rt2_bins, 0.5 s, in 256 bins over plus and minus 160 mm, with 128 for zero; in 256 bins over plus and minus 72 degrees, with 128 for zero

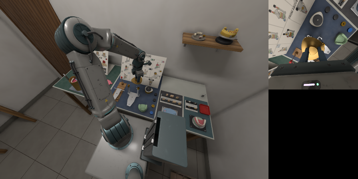R 63 -418 186, 0 0 -100, -60 80 0, 31. Base. Head -74 54. Camera -56 79 734, 17 -57 -80, -96 -28 0

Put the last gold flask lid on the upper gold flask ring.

0 211 146 159 128 128 115 255 128 128 128 128 128
